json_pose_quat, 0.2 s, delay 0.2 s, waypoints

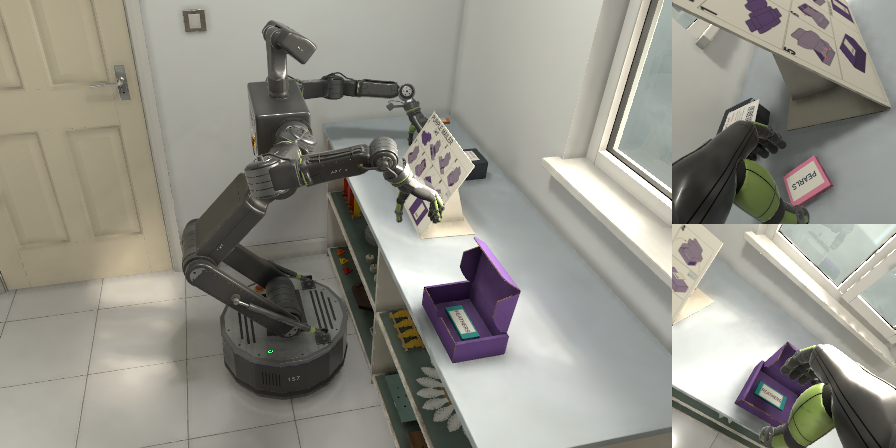R 291 -577 1071, -1 1 -100, 100 0 -1, 70, tips 15 4 124, 21 89 125, 4 90 125, -12 90 122, -28 91 109. L 602 238 829, 2 1 -100, -43 90 0, 78, tips 15 0 124, 21 -92 125, 4 -94 125, -13 -95 122, -27 -91 108. Base. Camera -187 -1761 1905, 18 80 -56, 98 -21 1
{"right": {"position": [0.291, -0.577, 1.071], "rotation": [0.006, -0.706, -0.708, 0.001], "gripper": 0.070, "thumb": [0.015, 0.004, 0.124], "index": [0.021, 0.089, 0.125], "middle": [0.004, 0.090, 0.125], "ring": [-0.012, 0.090, 0.122], "little": [-0.028, 0.091, 0.109]}, "left": {"position": [0.602, 0.238, 0.829], "rotation": [0.010, -0.219, 0.976, 0.003], "gripper": 0.078, "thumb": [0.015, 0.000, 0.124], "index": [0.021, -0.092, 0.125], "middle": [0.004, -0.094, 0.125], "ring": [-0.013, -0.095, 0.122], "little": [-0.027, -0.091, 0.108]}, "base": [0.000, 0.000, 0.000]}

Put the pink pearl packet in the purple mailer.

{"right": {"thumb": [0.015, 0.005, 0.124], "ring": [-0.012, 0.089, 0.122], "little": [-0.028, 0.092, 0.108]}, "left": {"position": [0.603, 0.239, 0.775], "rotation": [0.009, -0.226, 0.974, 0.003], "gripper": 0.065, "thumb": [0.015, -0.007, 0.124], "index": [0.021, -0.087, 0.125], "middle": [0.004, -0.090, 0.125], "ring": [-0.013, -0.089, 0.122], "little": [-0.028, -0.091, 0.109]}, "base": [0.000, 0.001, 0.000]}
